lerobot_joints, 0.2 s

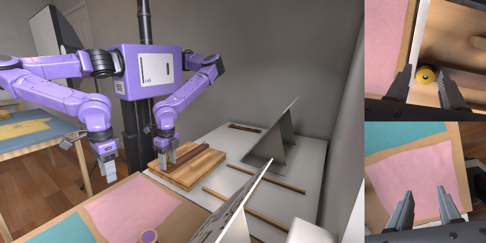R joints 110 92 47 126 -79 -86 -28, 358 -371 912, 0 0 -100, -100 0 0, 40. L joints 87 -13 62 78 -66 -75 123, 367 -145 856, 0 0 -100, -18 98 0, 46. Torso joints 827. Base. Camera 873 -507 1239, -71 63 -32, 67 74 -3
{"right_j1.pos": 110.3, "right_j2.pos": 92.5, "right_j3.pos": 47.4, "right_j4.pos": 126.4, "right_j5.pos": -79.1, "right_j6.pos": -86.3, "right_j7.pos": -28.5, "right_grip.pos": 42, "left_j1.pos": 86.9, "left_j2.pos": -13.3, "left_j3.pos": 62.5, "left_j4.pos": 77.9, "left_j5.pos": -66.1, "left_j6.pos": -74.5, "left_j7.pos": 122.6, "left_grip.pos": 49, "t1.pos": 827.4, "forward.pos": 0.0, "left.pos": 0.0, "turn_left.pos": 0.0}

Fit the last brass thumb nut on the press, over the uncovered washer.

{"right_j1.pos": 110.3, "right_j2.pos": 92.5, "right_j3.pos": 47.4, "right_j4.pos": 126.4, "right_j5.pos": -79.1, "right_j6.pos": -86.3, "right_j7.pos": -28.4, "right_grip.pos": 42, "left_j1.pos": 90.0, "left_j2.pos": -11.5, "left_j3.pos": 63.4, "left_j4.pos": 81.6, "left_j5.pos": -64.5, "left_j6.pos": -75.2, "left_j7.pos": 123.6, "left_grip.pos": 49, "t1.pos": 827.4, "forward.pos": 0.0, "left.pos": 0.0, "turn_left.pos": 0.0}
